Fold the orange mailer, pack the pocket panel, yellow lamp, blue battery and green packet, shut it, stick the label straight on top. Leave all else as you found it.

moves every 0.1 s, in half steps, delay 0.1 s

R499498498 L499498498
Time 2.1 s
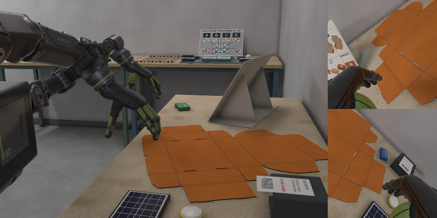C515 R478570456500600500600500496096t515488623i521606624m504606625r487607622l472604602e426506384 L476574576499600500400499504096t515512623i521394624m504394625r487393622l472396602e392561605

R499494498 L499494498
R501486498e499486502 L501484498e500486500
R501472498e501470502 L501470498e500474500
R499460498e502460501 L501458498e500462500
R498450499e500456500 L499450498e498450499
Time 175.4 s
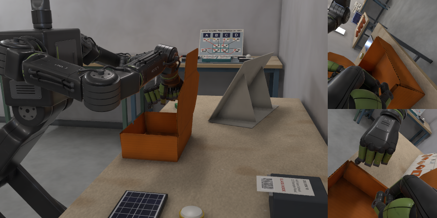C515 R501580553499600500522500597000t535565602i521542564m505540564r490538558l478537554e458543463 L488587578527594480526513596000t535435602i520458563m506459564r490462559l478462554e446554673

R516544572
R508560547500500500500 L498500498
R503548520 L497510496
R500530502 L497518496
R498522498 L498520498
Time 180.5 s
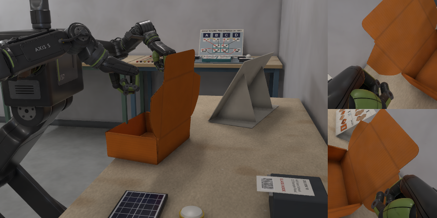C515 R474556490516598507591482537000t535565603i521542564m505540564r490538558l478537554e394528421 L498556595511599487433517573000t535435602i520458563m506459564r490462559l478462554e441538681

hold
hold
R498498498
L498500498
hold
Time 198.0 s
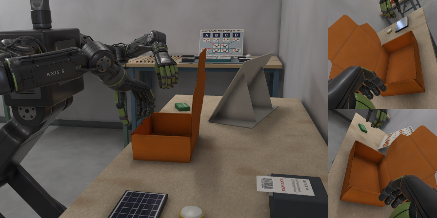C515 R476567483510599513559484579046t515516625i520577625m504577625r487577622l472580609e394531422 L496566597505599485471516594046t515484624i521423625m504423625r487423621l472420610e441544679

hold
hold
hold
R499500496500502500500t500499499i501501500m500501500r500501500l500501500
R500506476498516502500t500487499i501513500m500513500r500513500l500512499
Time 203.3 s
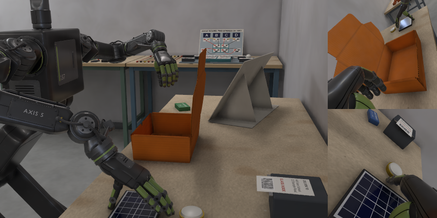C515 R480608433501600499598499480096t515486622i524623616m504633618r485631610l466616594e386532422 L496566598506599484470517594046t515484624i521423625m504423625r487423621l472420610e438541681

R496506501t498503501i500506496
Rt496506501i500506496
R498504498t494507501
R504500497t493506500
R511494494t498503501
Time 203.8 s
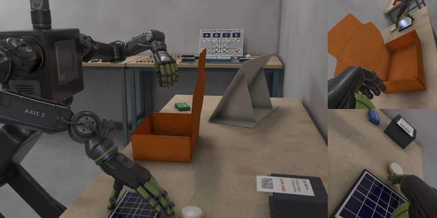C515 R480608433500600500598500479096t511488622i524629611m504633618r485631610l466616593e386532422 L496566598506599484470517594046t515484624i521423625m504423625r487423621l472420610e438541681

R521494493t503498500
R527496494t504494499l500501499
R520502497t499496499e518504499
R510506498t496499499
R504504499t494502499
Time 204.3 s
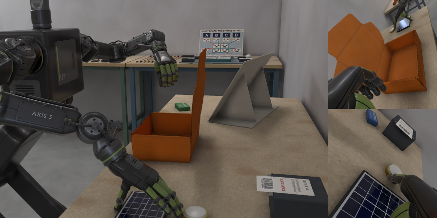C515 R485608432501600499598499480096t510483621i524629611m504633618r485631610l466616593e390534422 L496566598506599484470517594046t515484624i521423625m504423625r487423621l472420610e438541681

hold
Rt498503501
Rt501502501
Rt509506504i498486509m500475507r502474511l504491507
Rt508505503i497465514m500461507r503463512l506480513
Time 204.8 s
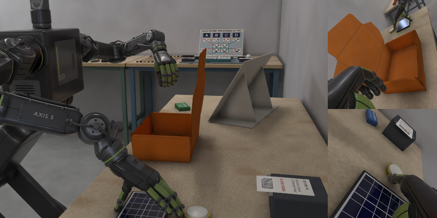C515 R485609432501600499598499480096t507483620i524629612m504632618r485631610l466616594e390534422 L496566598506599484470517594046t515484624i521423625m504423625r487423621l472420610e438541681

Rm500467505l505482511
Ri499477505r501492502
Ri499496502m500485502r500501501l500489503
Rm500485502l500494502
Rt500510504i499493502m500498501r500499500l499501500
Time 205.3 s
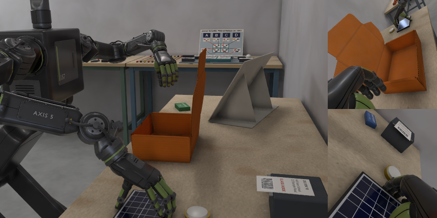C515 R486608432503600499598497480096t515480620i521604624m504602624r487603621l473588609e390534422 L496566598506599484469517594046t515484624i521423625m504423625r487423621l472420610e438541681

Rt500516505i500487502m500496501l499508497
Rt500524507i500483502m500493501r500497501
Rt500529507i500481502m500490501r500496501
hold
Rt500528507r500497501
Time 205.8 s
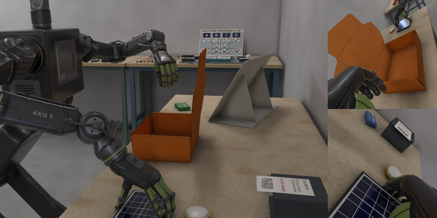C515 R486608432503600499598497480096t515481620i521603624m504603624r487602622l473591609e390534422 L496566598506599484470517594046t515484624i521423625m504423625r487423621l472420610e438541681

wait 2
R494498501
R494486501
R496472501
R500458500
R498452502
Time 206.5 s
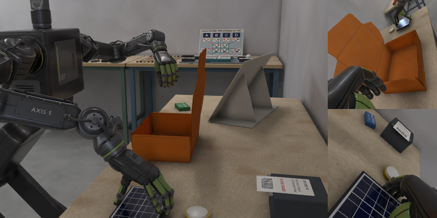C515 R485604431501600499598499480096t515481620i521602624m504602625r487602622l473591609e389533422 L496566598506599484470517594046t515484624i521423625m504423625r487423621l472420610e438541681

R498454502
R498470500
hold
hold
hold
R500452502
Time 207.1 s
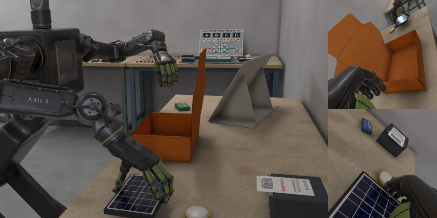C515 R485597431501600499598499480096t515481620i521602624m504602625r487602622l473591609e387531421 L496566598506599484470517594046t515484624i521423625m504423625r487423621l472420610e438541681

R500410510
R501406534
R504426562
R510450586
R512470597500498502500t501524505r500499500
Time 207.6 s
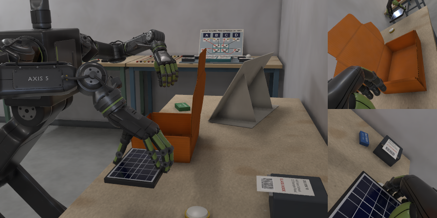C515 R486580438502600499598498479096t515487623i521598625m504600625r487601622l473591609e388530421 L496566598506599484470517594046t515484624i521423625m504423625r487423621l472420610e438541681

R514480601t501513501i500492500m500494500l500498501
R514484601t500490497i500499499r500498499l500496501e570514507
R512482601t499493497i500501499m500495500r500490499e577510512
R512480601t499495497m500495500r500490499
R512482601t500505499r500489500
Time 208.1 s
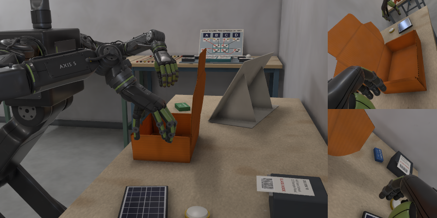C515 R490574466501600499598499480067t515504626i521583625m504589625r487596622l473587610e405534423 L496566598506599484470517594046t515484624i521423625m504423625r487423621l472420610e438541681

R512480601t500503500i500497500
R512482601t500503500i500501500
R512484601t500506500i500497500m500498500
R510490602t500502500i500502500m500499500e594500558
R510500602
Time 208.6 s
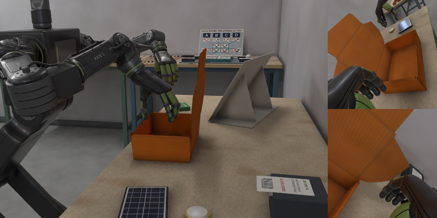C515 R494569494501600499598499480059t515509625i521583625m504584625r487585622l473587609e431537433 L496566598506599484470517594046t515484624i521423625m504423625r487423621l472420610e438541681

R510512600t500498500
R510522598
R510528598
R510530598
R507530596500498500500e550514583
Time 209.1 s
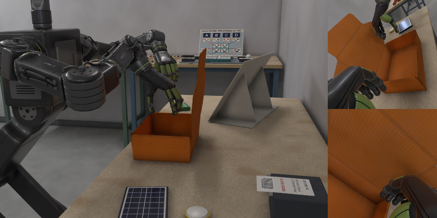C515 R497573522501600499598499480060t515509625i521584625m504584625r487585622l473587609e453541453 L496566598506599484470517594046t515484624i521423625m504423625r487423621l472420610e438541681

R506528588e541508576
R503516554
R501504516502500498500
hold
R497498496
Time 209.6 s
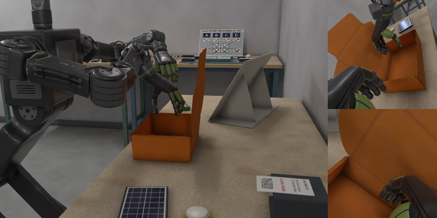C515 R499579540501600499598499481060t515509625i521584625m504584625r487585622l473587609e461543469 L496566599506599484469517594046t515484624i521423625m504423625r487423621l472420610e438541681

R497496492t500494500i500506500m500507500r500506500l500503499
R491490455500498500500t500482500i500517500m500519500r500517500l500512495
R486484413500496500500t500480498i500520499m500521500r500520500l500513495
R483480393500496500500l499511495 L497498496500500500500
R482480391500496500500r500506499l499506497
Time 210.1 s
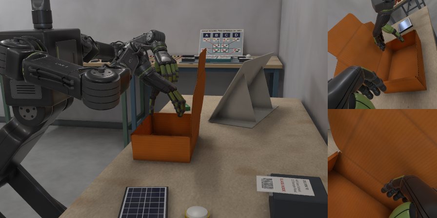C515 R498577530501600499598499483092t515494624i521601625m504601626r487601622l473597606e457543460 L496566599506599484469517594046t515484624i521423625m504423625r487423621l472420610e438541681

R483480395500496500500l499503498e424482409 L498498498
R483480397500496500500l499504498e418478416
R483478397500496500500e411478423
R483480395500496500500
R483480395500496500500
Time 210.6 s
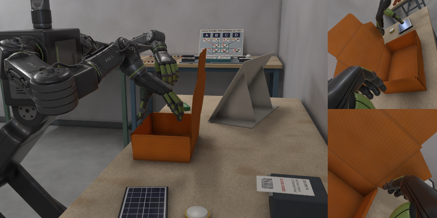C515 R494572501501600500599499486096t515488623i521606624m504606625r487606621l472603603e435538436 L496566598506599484469517594046t515484624i521423625m504423625r487423621l472420610e438541681

R483482395
R485488395500496500500
R485498395500494500500
R485514397500494500500
R488528401500494500500
